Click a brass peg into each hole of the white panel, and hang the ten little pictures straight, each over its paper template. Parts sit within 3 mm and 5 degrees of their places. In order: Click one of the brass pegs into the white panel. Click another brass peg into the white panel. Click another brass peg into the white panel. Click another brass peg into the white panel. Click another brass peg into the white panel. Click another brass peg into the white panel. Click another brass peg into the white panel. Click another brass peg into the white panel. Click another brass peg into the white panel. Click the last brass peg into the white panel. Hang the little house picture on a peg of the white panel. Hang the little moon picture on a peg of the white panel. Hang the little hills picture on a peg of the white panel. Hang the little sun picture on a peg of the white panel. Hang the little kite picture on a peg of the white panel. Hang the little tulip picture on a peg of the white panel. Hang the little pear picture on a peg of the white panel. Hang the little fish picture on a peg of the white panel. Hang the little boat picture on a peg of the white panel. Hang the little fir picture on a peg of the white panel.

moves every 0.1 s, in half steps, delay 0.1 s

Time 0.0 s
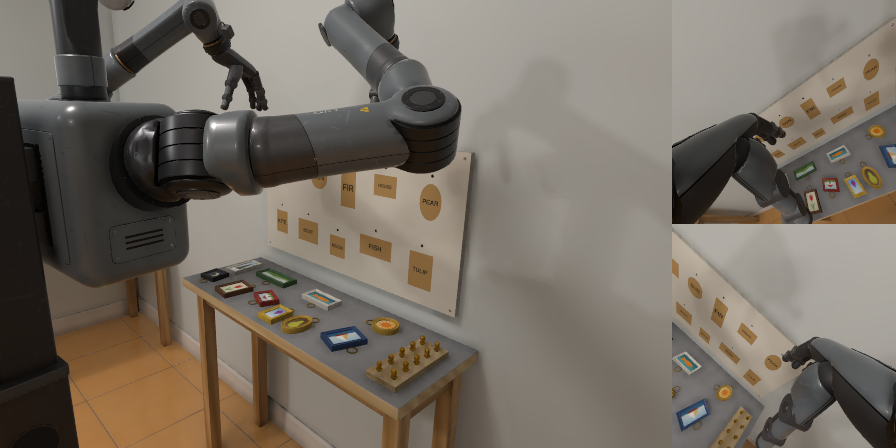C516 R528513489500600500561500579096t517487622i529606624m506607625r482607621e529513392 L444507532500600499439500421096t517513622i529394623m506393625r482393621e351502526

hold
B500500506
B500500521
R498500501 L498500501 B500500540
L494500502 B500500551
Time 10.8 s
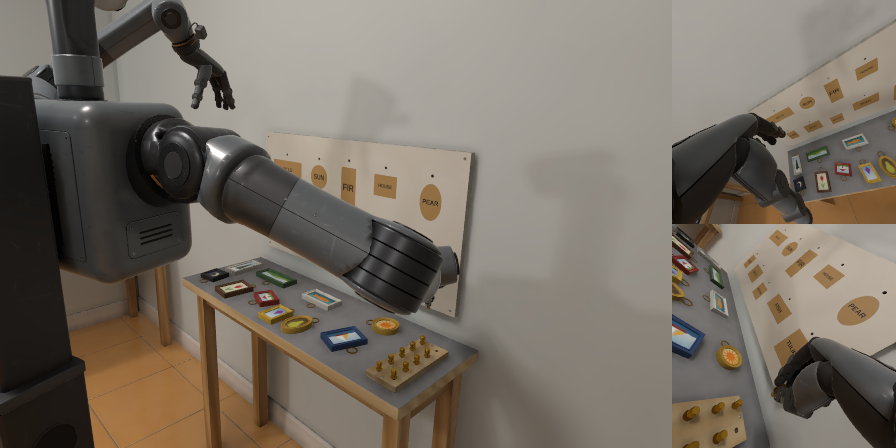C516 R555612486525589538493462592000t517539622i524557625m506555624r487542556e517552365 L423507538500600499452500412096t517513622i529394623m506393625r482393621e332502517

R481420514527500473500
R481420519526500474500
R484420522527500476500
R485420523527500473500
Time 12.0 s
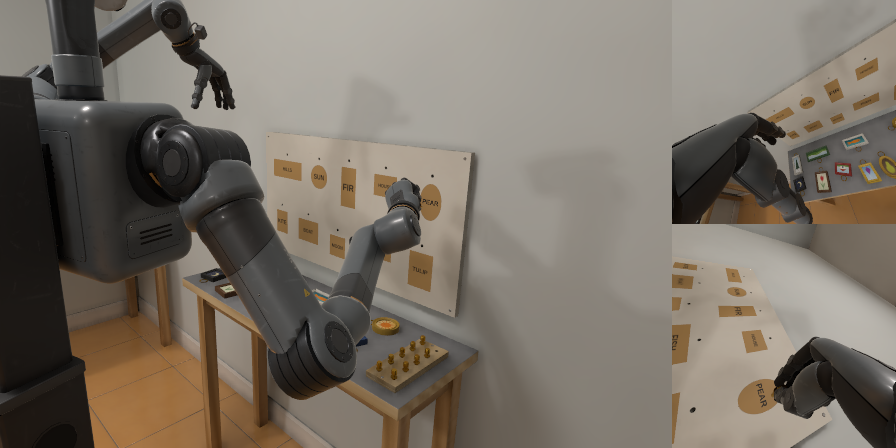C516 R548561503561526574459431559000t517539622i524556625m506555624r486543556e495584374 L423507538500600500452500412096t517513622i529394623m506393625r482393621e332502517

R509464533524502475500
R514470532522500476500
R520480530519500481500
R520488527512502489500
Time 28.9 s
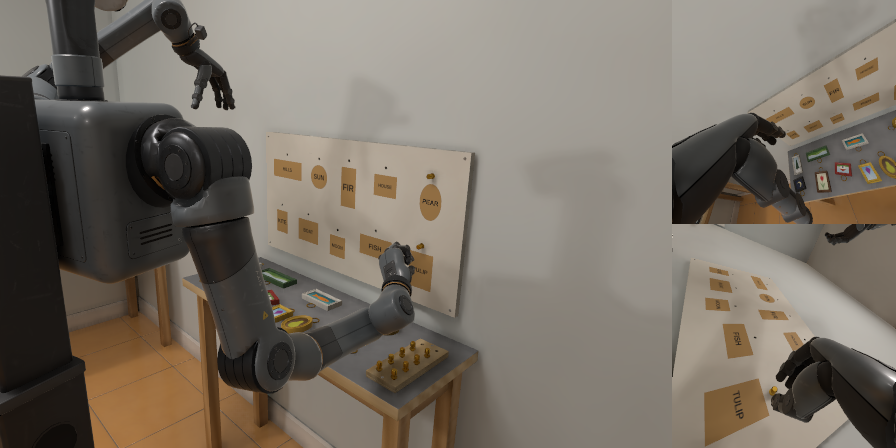C516 R546601507560521577455429554015t517533623i525565625m506565624r487540566e474597392 L423507538500600499452500412096t517513622i529394623m506393625r482393621e332502517

R507518465474500526500m500500501r500500501
R508520467474500526500
R511524467474500526500
R514524468474498526500
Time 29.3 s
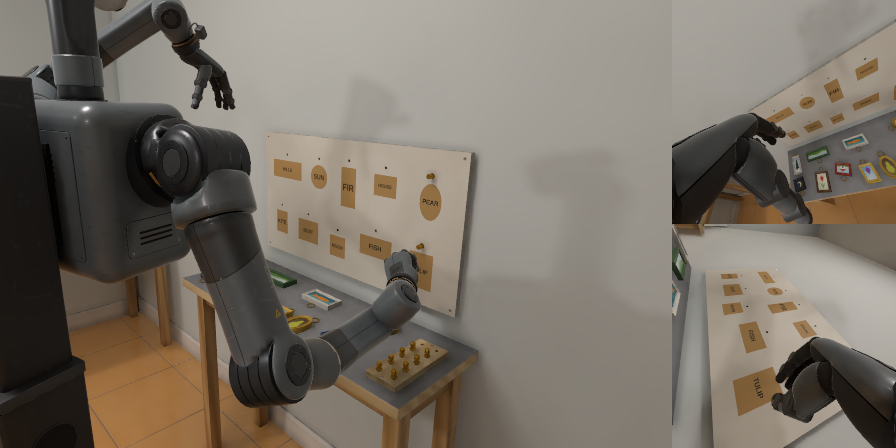C516 R547606499553546571469433567015t517531623i525563625m506563624r487540567e481592378 L423507538500600499452500412096t517513622i529394623m506393625r482393621e332502517

R515524469474498526500
R516528471474500526500
R517528473475500523500
R518530474473500524500
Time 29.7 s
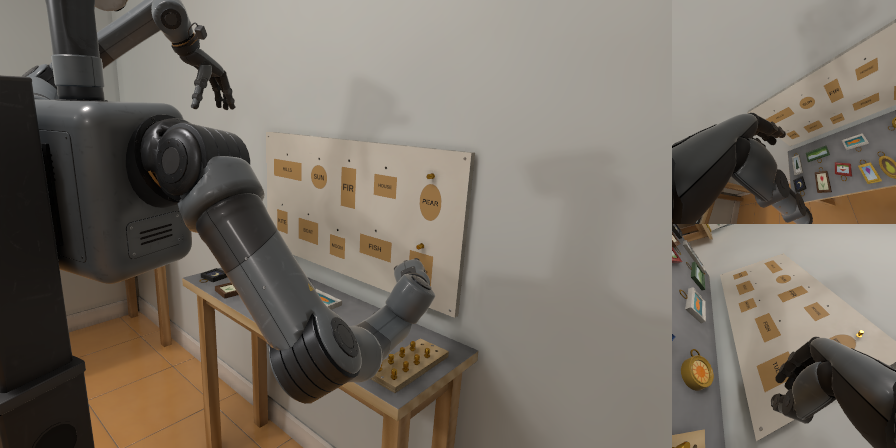C516 R550613492541569560481442579016t517531623i525563625m506563624r487540567e497580368 L423507538500600500452500412096t517513622i529394623m506393625r482393621e332502517

R518532477473502524500
R518532477473502524500
R517532480473502524500
R517534483473502524500
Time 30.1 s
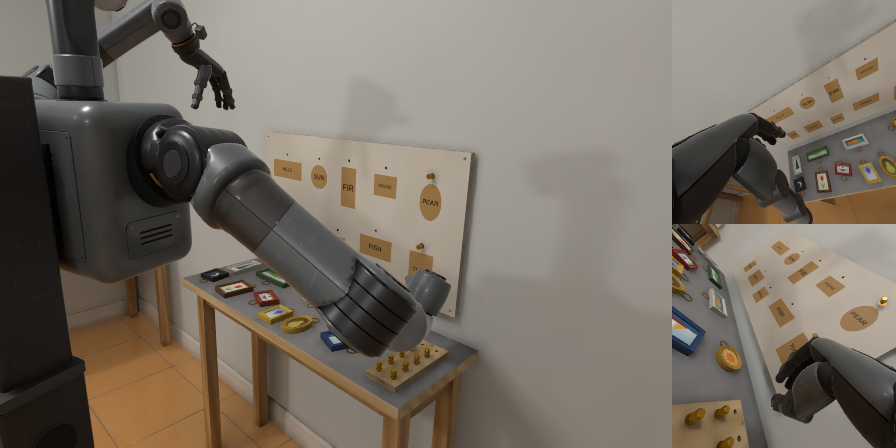C516 R553621486527586544491457590016t517530623i525563625m506563624r487540567e512563366 L423507538500600500452500412096t517513622i529394623m506393625r482393621e332502517

R517534485473500524500
R517534485472502523500
R516536488472502523500
R515538489474502522500
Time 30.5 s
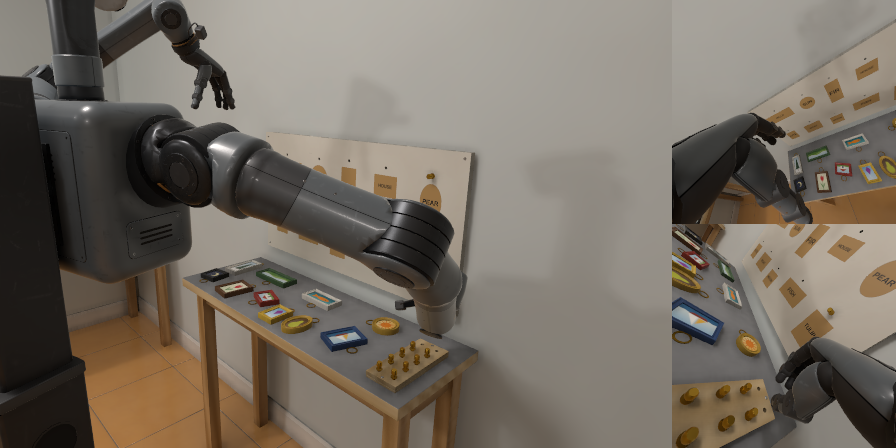C516 R556630482511596525499475597016t517530623i525563625m506563624r487540567e524546375 L423507538500600500453500412096t517513622i529394623m506393625r482393621e332502517

R511536492479502515500
R505534494485500511500
R500522497
R497508500498500501500
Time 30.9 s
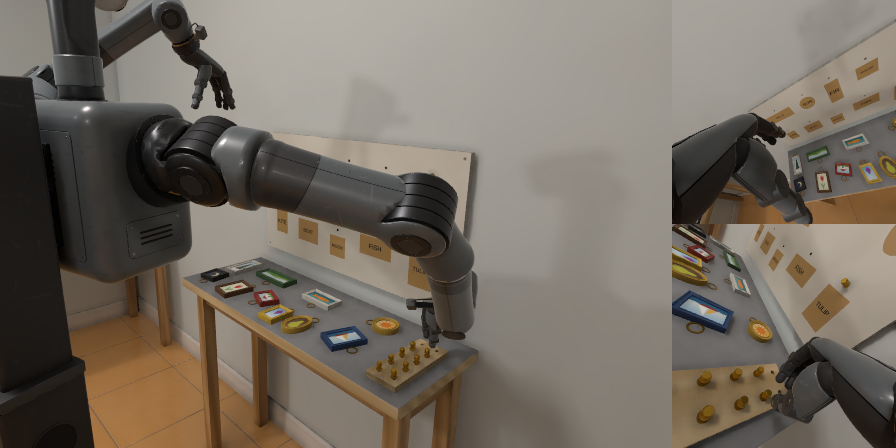C516 R558637480500599511501489599016t517530623i525563625m506563624r487540567e528540387 L423507538500600500452500412096t517513622i529394623m506393625r482393621e332502517

hold
hold
hold
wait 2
R498502501
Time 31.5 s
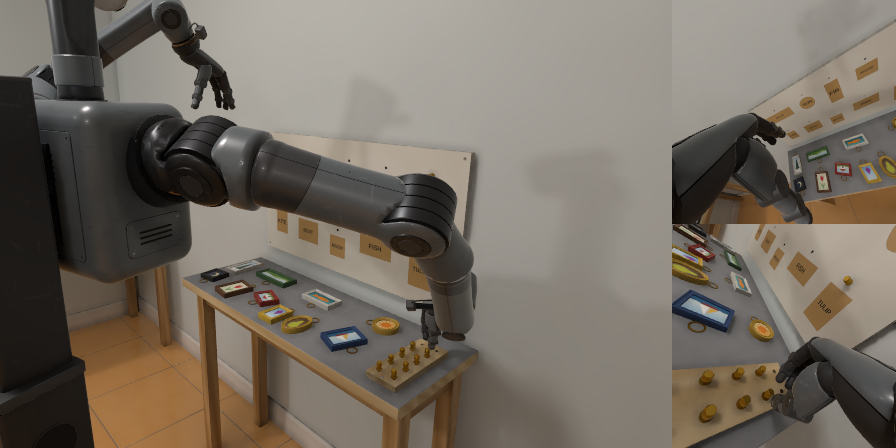C516 R558638480500599511501489599016t517530623i525563625m506563624r487540567e528540387 L423507538500600500452500412096t517513622i529394623m506393625r482393621e332502517

hold
R500500500
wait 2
R494512499
R492524499
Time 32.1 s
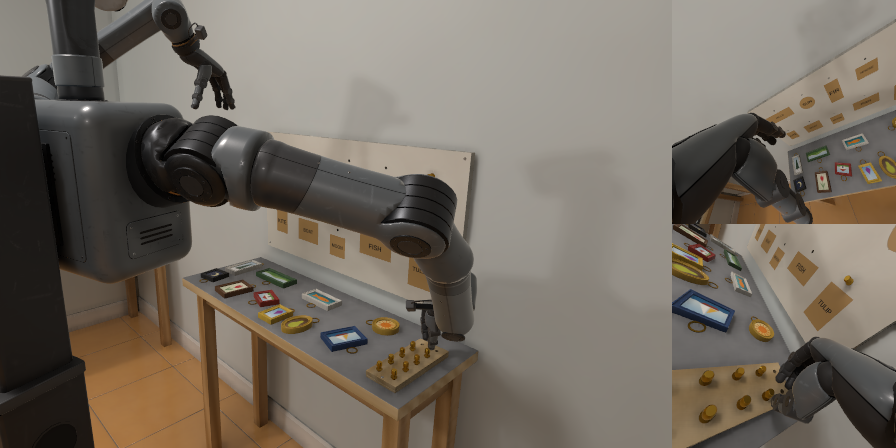C516 R558638480500599511501489599016t517530623i525563625m506563624r487540567e528540387 L423507538500600500452500412096t517513622i529394623m506393625r482393621e332502517

R493530498
R497526500500502500500
R500516500
hold
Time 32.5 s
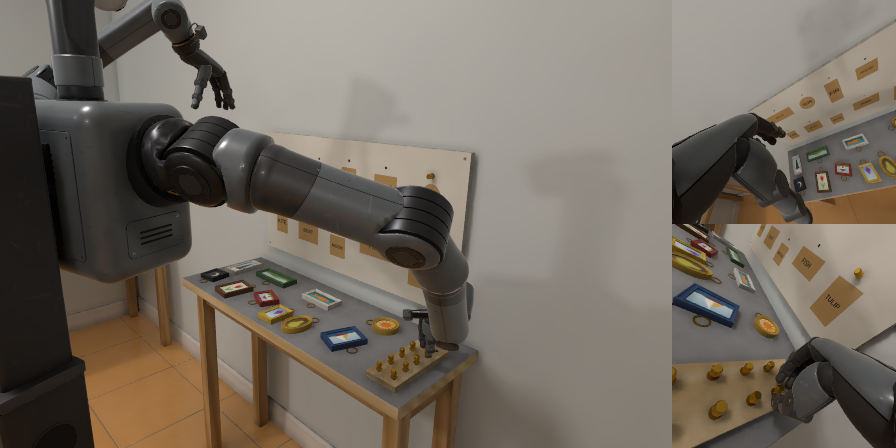C516 R556644480500599511502489599016t517530623i525563625m506563624r487540567e527545388 L423507538500600500452500412096t517513622i529394623m506393625r482393621e332502517

hold
Rt500502500i500497500m500498500
Rt500504500i500495500m500495500
Ri500495500
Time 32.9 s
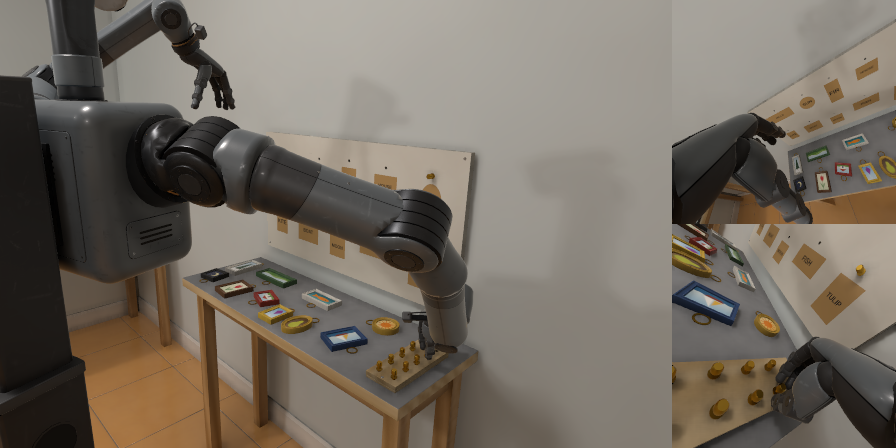C516 R557644480500599511502489599015t517531623i525563625m506563624r487540567e527546388 L423507538500600500452500412096t517513622i529394623m506393625r482393621e332502517

Rt500504500i499495500m500495500
Rt500503500i499495500m500495500
Rt500499500i500499500m500495500
R499500498t501507498i500495498m500497498r500500499
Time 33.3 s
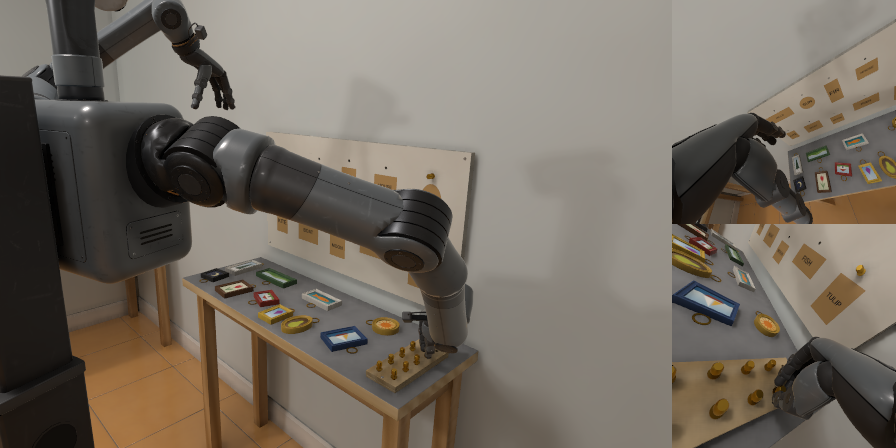C516 R557644480500599511502489599007t517534624i524557625m506557625r487540567e527545388 L423507538500600500452500412096t517513622i529394623m506393625r482393621e332502517

Rt503525490i499487495m500490494r500500497
Rt504533485i499484493m500487492
Rt504530486r500500497
Ri499482492m500486493r500500497
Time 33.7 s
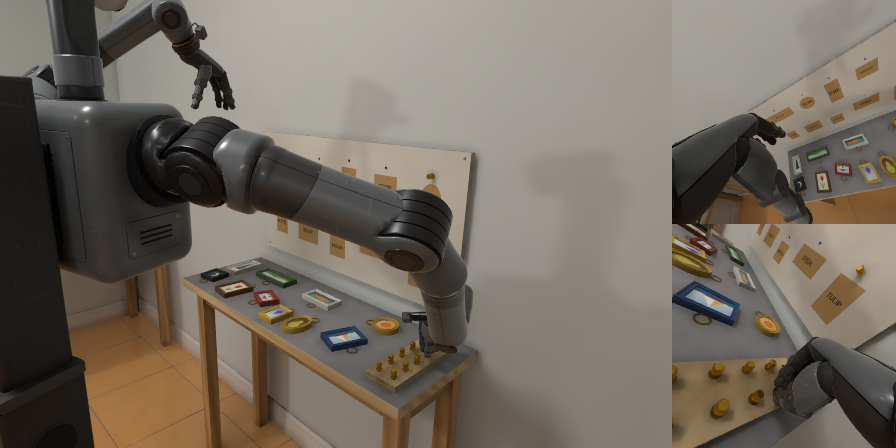C516 R556644480500599511502489599002t517538623i524556625m506555624r487540565e527546388 L423507538500600500452500412096t517513622i529394623m506393625r482393621e332502517

Rt503527487r500500497
Rr500500497
R500500500
Rr500500497
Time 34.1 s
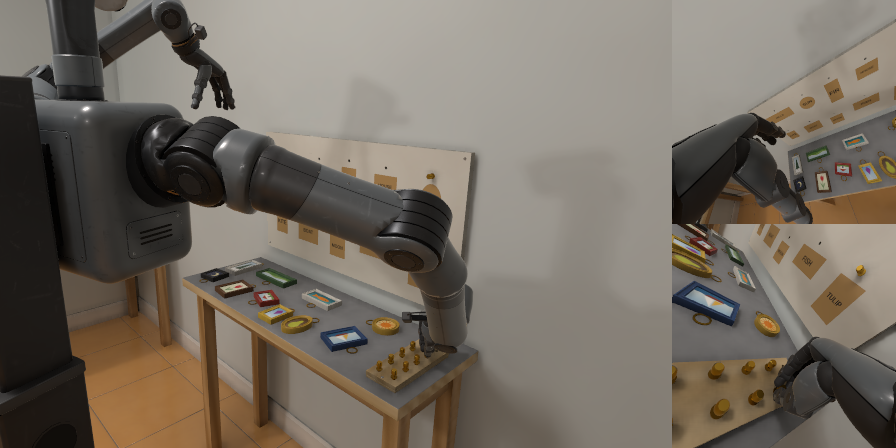C516 R556644480500599511502489599001t517538622i524556625m506555624r487540561e527546388 L423507538500600500452500412096t517513622i529394623m506393625r482393621e332502517

R500496500
R500482500
R500464500m500486492r500501499
R496452501502498499500
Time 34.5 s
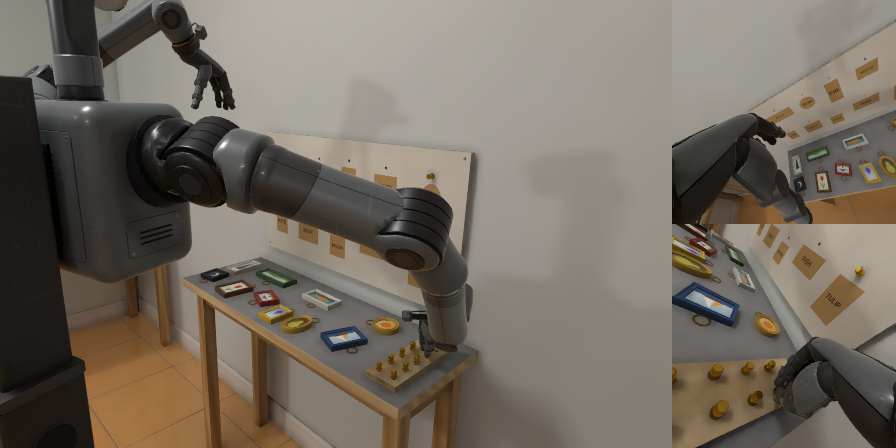C516 R556643480500599511502489599001t517538622i524556625m506555624r487540558e528544388 L423507538500600500452500412096t517513622i529394623m506393625r482393621e332502517

R494444502505498496500
R488438511513494488500r500501499
R480436517520490480500
R474436522524488478500t503529486i498481491m500485492r500501499
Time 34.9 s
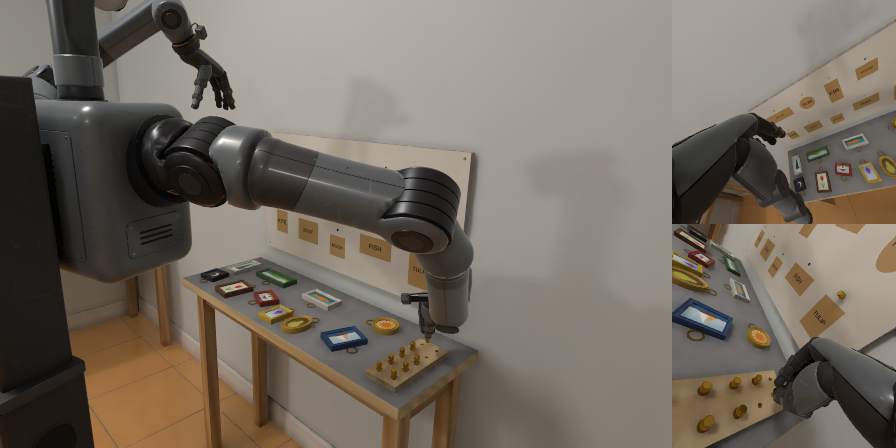C516 R555631481505599516499484599001t517538622i524556625m506555624r487541557e528538382 L423507538500600499452500412096t517513622i529394623m506393625r482393621e332502517

R470434527524488475500
R466430532526490474500t504533483i498479490m500483490
R464426536526490474500t505536480i498477489m500482489
R464424539524490472500t506538478i498476488m500481488
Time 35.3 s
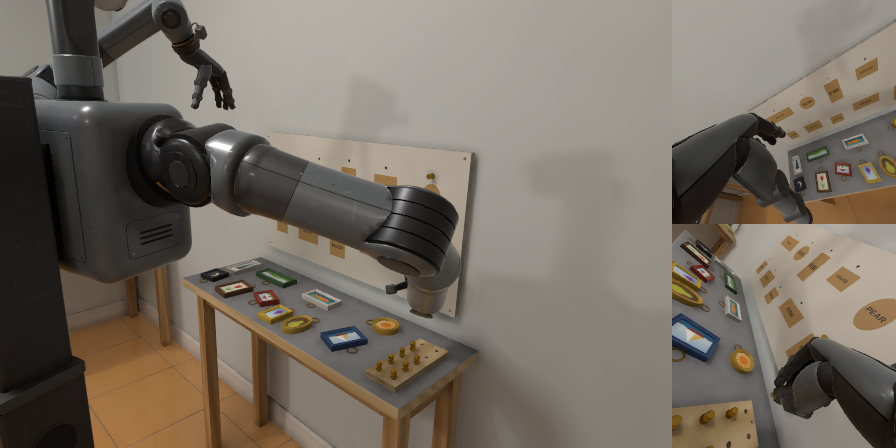C516 R549616488520592535487467594001t517538622i524556625m506555624r486542556e523542372 L423507538500600499452500412096t517513622i529394623m506393625r482393621e332502517

R460422544524490472500
R458420548523492471500
R459420552523492471500t505532483i498479490m500483490r500501499
R457420553522492472500t504526488i499483492m500486493
